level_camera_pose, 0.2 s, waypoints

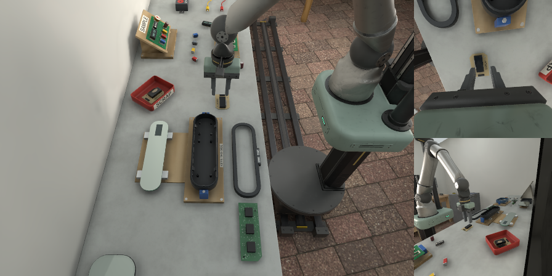R 46 653 677, -1 100 -4, -100 -1 4, 34. Camera 709, 0 81 59, 100 0 0
R512663419499600496400499504034

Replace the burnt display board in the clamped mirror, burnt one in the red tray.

R514663419500600500400500502034
